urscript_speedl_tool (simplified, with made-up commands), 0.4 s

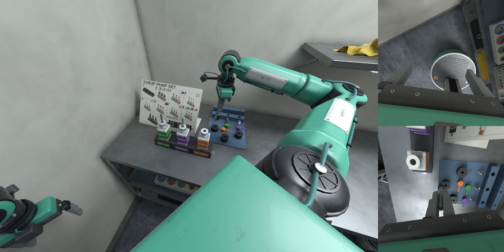R 150 366 500, 0 100 1, 2 -1 100, 9. L -423 511 65, 0 100 0, 77 0 64, 110. Base. Head -40 44. Camera 630, 0 70 72, 100 0 0

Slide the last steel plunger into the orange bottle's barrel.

right: speedl(in_tool([0.145, -0.139, -0.010, 0.00, -0.01, 0.01]), a=5)
right: rq_move(255)
left: speedl(in_tool([0.000, -0.001, 0.000, 0.00, 0.00, 0.00]), a=5)
left: rq_move(0)
set_base([0.000, 0.000, 0.000])
set_head([0.00, 0.00])
